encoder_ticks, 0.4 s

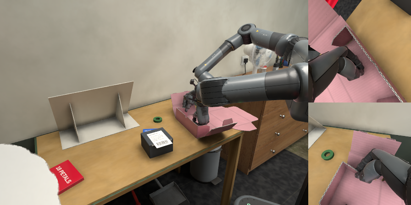R joints 93 63 -117 96 -114 33 -53, 587 -164 64, 11 52 -84, 70 -64 -30, 0, tips 16 36 123, 24 51 125, 6 51 124, -14 42 57. L joints 76 25 -91 96 77 -71 -135, 504 -80 25, 44 -41 -80, 59 -55 60, 0, tips 16 -37 123, 24 -49 123, 6 -45 121, -13 -51 121. Torso joints 615. Base. Camera 291 859 592, 41 -82 -41, -90 -43 -3
3106,2760,717,3145,753,2429,1444,0,16,36,123,24,51,125,6,51,124,-14,42,57,2914,2328,1011,3135,2922,1235,516,0,16,-37,123,24,-49,123,6,-45,121,-13,-51,121,615,0,0,2048

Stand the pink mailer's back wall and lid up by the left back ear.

3111,2761,714,3142,779,2431,1413,4,17,33,124,24,54,125,6,54,125,-14,41,57,2910,2320,1005,3123,2917,1241,515,0,17,-41,122,24,-52,124,6,-53,124,-13,-51,121,614,0,0,2048
